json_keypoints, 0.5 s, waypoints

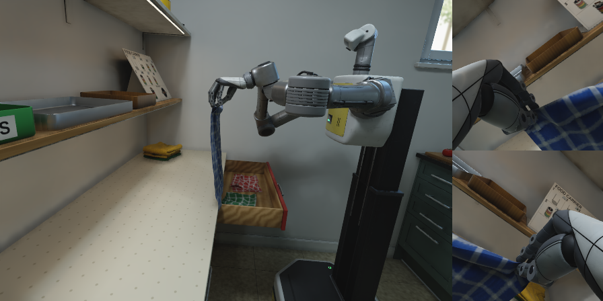R 653 -158 1227, 47 -1 -88, 88 0 47, 0, tips 17 40 134, 25 54 136, 6 53 135, -11 51 132. L 656 126 1227, 47 -2 -88, -88 4 -47, 0, tips 17 -43 134, 26 -56 135, 6 -55 135, -11 -51 132. Base. Camera 572 1136 1313, 3 -96 -26, -100 -4 7
{"right": {"points": [597.0, -157.3, 1333.3, 644.5, -157.9, 1222.6, 662.2, -158.0, 1232.0], "thumb": [16.9, 40.2, 133.9], "index": [24.7, 53.6, 135.5], "middle": [6.4, 53.2, 135.1], "ring": [-11.1, 51.1, 131.6]}, "left": {"points": [600.0, 128.4, 1333.3, 647.2, 126.5, 1222.5, 664.8, 125.8, 1231.8], "thumb": [17.3, -42.9, 133.6], "index": [25.7, -56.1, 135.4], "middle": [6.3, -55.3, 135.4], "ring": [-11.5, -51.2, 131.7]}, "base": [0.0, 0.0, 0.000]}

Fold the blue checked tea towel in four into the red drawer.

{"right": {"points": [643.1, -156.8, 1325.8, 690.9, -157.4, 1215.2, 708.5, -157.5, 1224.7], "thumb": [17.9, 52.3, 129.9], "index": [22.9, 46.4, 132.8], "middle": [6.1, 50.2, 133.6], "ring": [-11.1, 51.0, 131.6]}, "left": {"points": [642.8, 127.4, 1326.6, 690.3, 125.8, 1215.9, 708.0, 125.4, 1225.3], "thumb": [18.4, -52.1, 130.6], "index": [23.8, -48.9, 132.7], "middle": [6.1, -52.0, 133.9], "ring": [-11.5, -52.1, 131.7]}, "base": [0.1, 0.0, 0.000]}
